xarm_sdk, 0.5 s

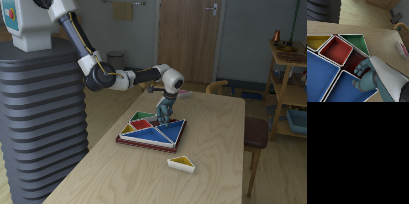R 362 -416 786, -10 -34 -93, 28 89 -36, 17, tips 15 31 125, 23 63 126, 7 63 126, -10 41 64, -22 40 58. Base. Camera -487 -1224 1413, 63 66 -41, 73 -68 3
arm.set_servo_cartesian([362.5, -416.2, 785.9, -159.1, 0.6, 163.0])
arm.set_gripper_position(154)
arm.move_thumb(15.0, 30.7, 124.8)
arm.move_index(23.4, 63.2, 125.7)
arm.move_middle(6.6, 63.0, 125.5)
arm.move_ring(-10.0, 41.3, 64.1)
arm.move_little(-21.6, 39.6, 57.5)
base.move(0.0, 0.0, 0.0)

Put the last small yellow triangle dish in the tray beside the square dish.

arm.set_servo_cartesian([347.6, -436.5, 825.1, -160.9, 0.4, 143.4])
arm.set_gripper_position(151)
arm.move_thumb(14.9, 30.5, 124.8)
arm.move_index(23.4, 63.7, 125.7)
arm.move_middle(6.5, 62.9, 125.5)
arm.move_ring(-10.0, 40.5, 65.6)
arm.move_little(-21.6, 39.6, 59.3)
base.move(0.1, 0.0, 0.0)
